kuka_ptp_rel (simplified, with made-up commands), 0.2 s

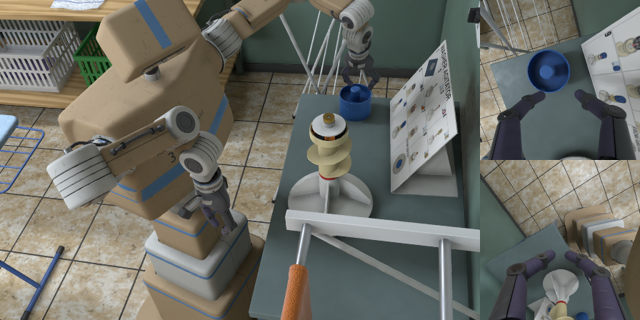R joints 144 28 -111 124 -68 41 21, 299 -199 347, 0 0 -100, -96 27 0, 14, tips 0 -15 146, 0 15 147. L joints 126 70 -140 92 -77 -1 -69, 324 589 159, -1 21 -98, 100 5 0, 47, tips 0 32 146, 0 -32 146. Torso joints 493. Base. Camera 814 -750 1325, -42 55 -72, 86 50 -13

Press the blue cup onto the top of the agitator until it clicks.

R: PTP_REL {A1 -0.09, A2 -0.01, A3 -0.11, A4 -0.12, A5 -0.01, A6 -0.07, A7 -0.16}
L: PTP_REL {A1 -4.46, A2 0.29, A3 0.61, A4 -1.46, A5 0.10, A6 -3.29, A7 7.83}
L: GRIP(47.3)
